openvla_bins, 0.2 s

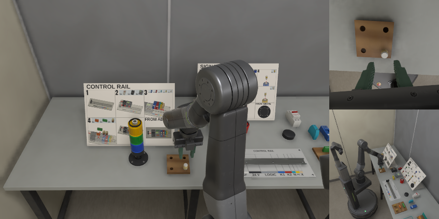R 90 188 1044, -1 77 63, 99 -9 12, 36. Base. Camera 918, 0 -77 -64

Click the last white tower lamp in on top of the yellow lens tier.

129 136 136 128 126 127 84 128 128 128
